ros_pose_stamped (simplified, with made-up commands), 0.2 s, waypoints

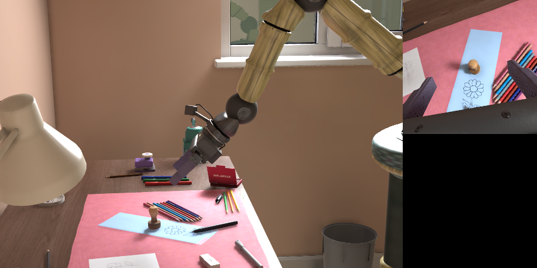R 459 -457 147, 43 -55 -71, -79 -62 0, 110. Camera 1531 534 593, -74 -63 -23, -65 76 -1
pose: {position: {x: 0.4589, y: -0.4574, z: 0.1475}, orientation: {x: 0.832, y: -0.404, z: 0.342, w: 0.167}}
gripper: {position: 0.1098}

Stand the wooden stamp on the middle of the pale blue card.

pose: {position: {x: 0.4558, y: -0.4544, z: 0.1551}, orientation: {x: 0.832, y: -0.404, z: 0.341, w: 0.165}}
gripper: {position: 0.1100}
